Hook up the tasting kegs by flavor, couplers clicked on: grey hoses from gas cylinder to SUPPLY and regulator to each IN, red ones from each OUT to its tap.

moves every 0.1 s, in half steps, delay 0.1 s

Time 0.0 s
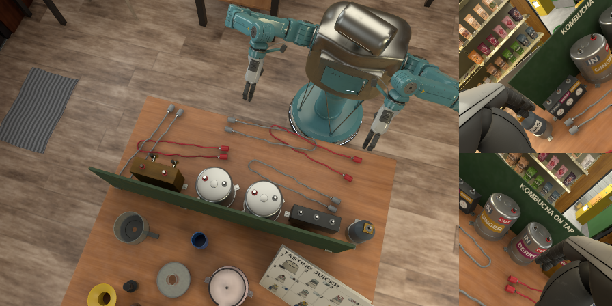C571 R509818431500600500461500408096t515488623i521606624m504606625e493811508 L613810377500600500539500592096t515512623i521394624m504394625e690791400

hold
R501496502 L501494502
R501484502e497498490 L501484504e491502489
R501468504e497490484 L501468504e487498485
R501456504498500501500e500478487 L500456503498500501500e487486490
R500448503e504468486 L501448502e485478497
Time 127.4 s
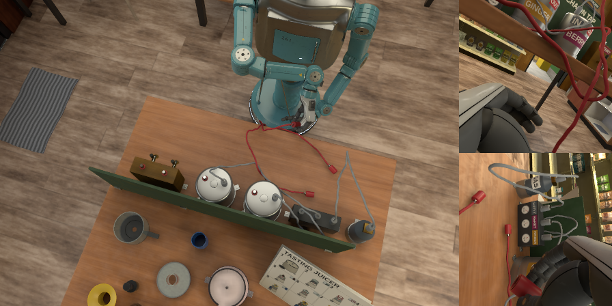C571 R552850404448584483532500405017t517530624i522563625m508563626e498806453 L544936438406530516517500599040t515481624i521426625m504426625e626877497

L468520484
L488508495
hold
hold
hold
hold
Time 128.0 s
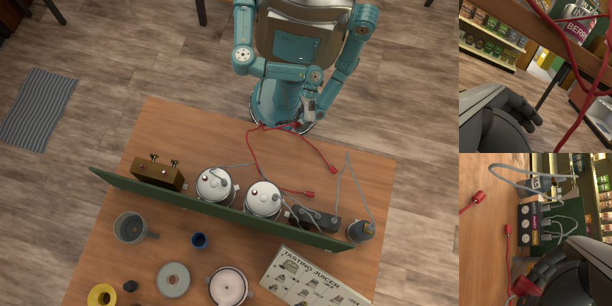C571 R552850404448584483532500405017t517530624i522563625m508563626e498806453 L540939436406531516517500599040t515481624i521426625m504426625e620878493

L487506500t500495500i500505500m500505500
L473512500t500494500
L462516499i500505500m500505500
L462518499t500495499i500504499m500502499
L465514502t501481495i500513497m500507498
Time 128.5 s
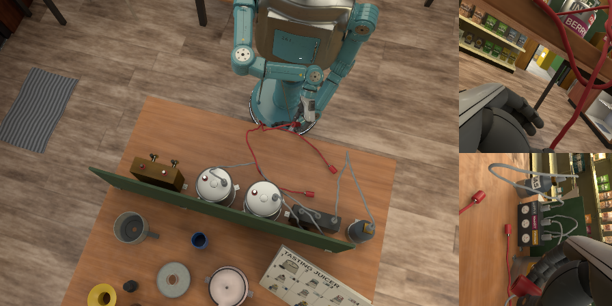C571 R552850404448584483532500405017t517530624i522563625m508563626e498806453 L534942436406530516517500599029t515475624i521431625m504431625e614878491

L471510502t500497500i500502500m500501500e477496478
L478508502t501487497i500509498m500505499
L484506503t499509502i500494501m500498501
Rt507551469m497478490 L490502501i500495501
hold
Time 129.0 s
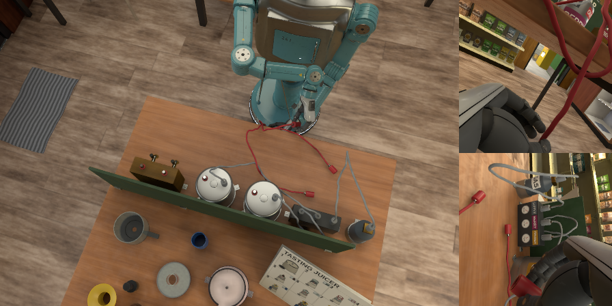C571 R552850404448584483532500405017t517530624i522562625m510563626e498806453 L528944436406531516517500599020t515469623i521435625m504434625e606876486

hold
hold
hold
hold
L501502502
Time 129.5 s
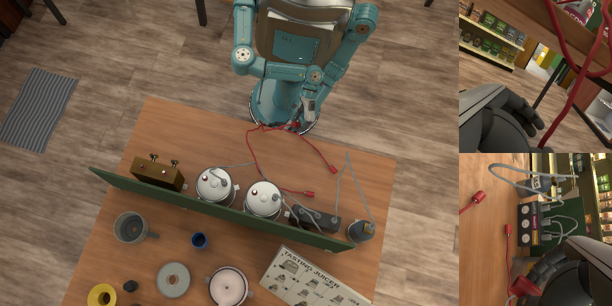C571 R552850404448584483532500405017t517530624i522562625m510562626e498806453 L528944436406531516517500599025t515473624i521433625m504433625e606876485

hold
hold
hold
L500500500
hold
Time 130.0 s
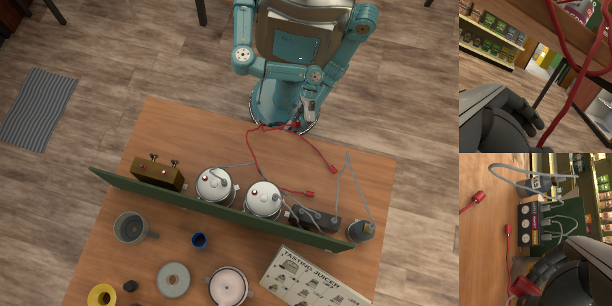C571 R552850404448584483532500405017t517530624i522562625m510562626e498806453 L528944436406531516517500599025t515473624i521433625m504433625e606876485

hold
hold
hold
hold
hold
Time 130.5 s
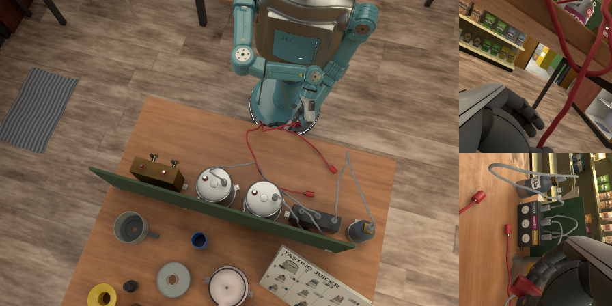C571 R552850404448584483532500405017t517530624i522562625m510562626e498806453 L528944436406531516517500599025t515473624i521433625m504433625e606876485

Rm495478489 Lt500497500i500502500m500503500
Lt500496500i500504500m500505500
Lt500496500i500504500
Lt500496500i500504500m500505500
Li500504500m500505500
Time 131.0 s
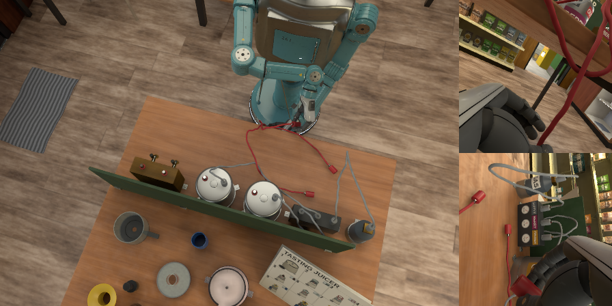C571 R552850404448584483532500405017t518530624i521563625m506561626e498806453 L528944436406531516517500599016t515469624i521438625m504438625e606876485

Lt500497500i500504500m500505500
Lt500497500i500504500m500505500
Lt500497500i500505500m500505500
Lt500497500i500505500m500505500
Lt500496500i500505500m500505500
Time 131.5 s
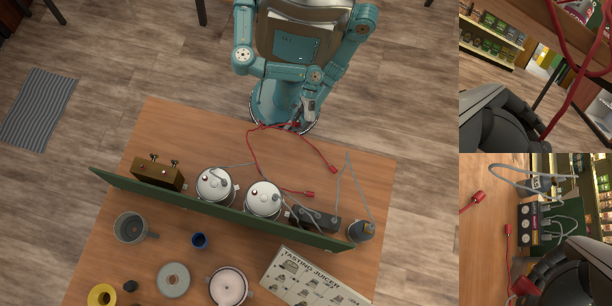C571 R552850404448584483532500405017t518530624i521563625m506561626e498806453 L528944436406531516517500599006t515465624i521443625m504445625e606876485

Lt500496500i500505500m500505500
Lt500494500i500506500m500506500
Lt500498500i500507499m500506499
Lt501494498i500505498m500503498
Lt503471489i498518492m501511494
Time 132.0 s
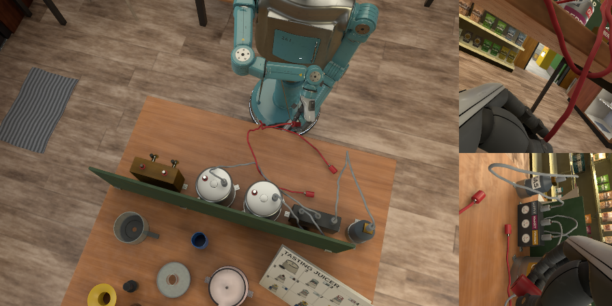C571 R552850404448584483532500405017t518530624i521563625m506561626e498806453 L528944436406531516517500599003t515467626i522448626m504450627e606876485

Lt506454476i496530484m502517490
Rt504551469m499480489 Lt509446464i495537477m503521487
hold
Lt509446464
hold
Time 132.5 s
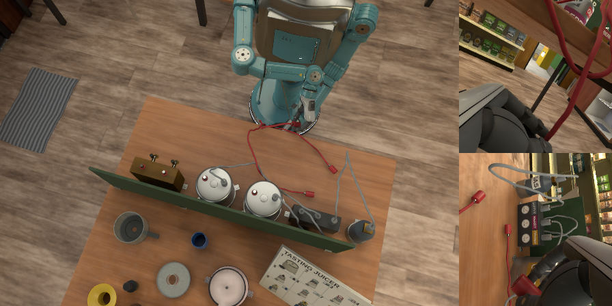C571 R552850404448584483532500405017t518530624i521563625m499560625e498806453 L528944436406531516517500599000t515465625i522449626m504452626e606876485

hold
hold
Rt503551469i499466482m506480489 Lt509445463i494538475
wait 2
Rt502551469
hold
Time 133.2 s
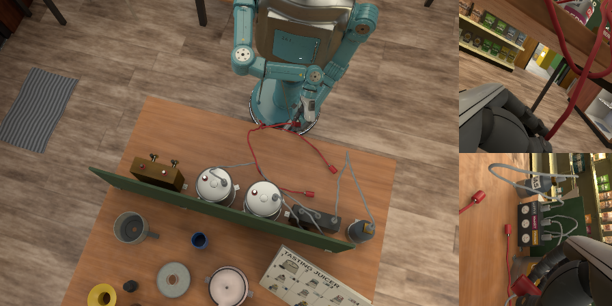C571 R552850404448584483532500405017t518530624i520563625m501560625e498806453 L528944436406531516517500599000t515465625i522448626m504452626e606876485

hold
hold
Rt501551469 L509492510496504501500
L519480521493508504500e541506519
L533462532487516506500e569508529
